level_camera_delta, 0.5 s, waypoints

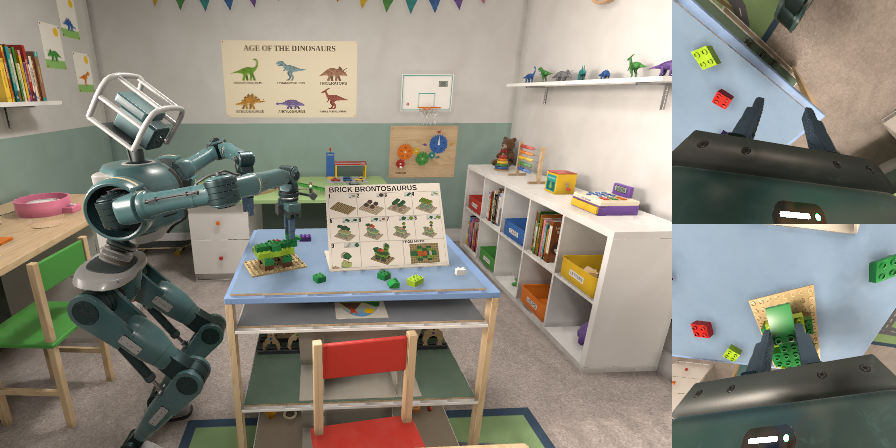R -160 465 1327, -1 100 0, 43 1 -90, 30. L -355 453 1575, -1 100 0, -51 0 86, 54. Base. Camera 584, 0 31 95, 100 0 0

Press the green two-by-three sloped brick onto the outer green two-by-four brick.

R500516500500500500470 L500500500 B500500500
